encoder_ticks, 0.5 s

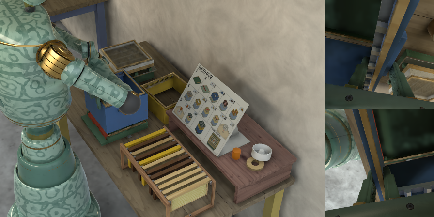R joints 54 28 -91 122 86 -112 40, 275 -76 190, -1 0 -100, 100 0 -1, 14. L joints 39 29 -72 117 54 -113 -68, 392 97 193, 42 1 -91, -1 100 1, 38. Torso joints 372. Base. Camera -416 -1767 1664, 40 66 -64, 86 -51 0
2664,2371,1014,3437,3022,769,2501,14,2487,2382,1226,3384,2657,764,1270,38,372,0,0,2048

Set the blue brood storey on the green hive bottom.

2644,2386,1025,3422,2986,806,2447,0,2489,2367,1220,3357,2651,768,1264,28,373,0,0,2048
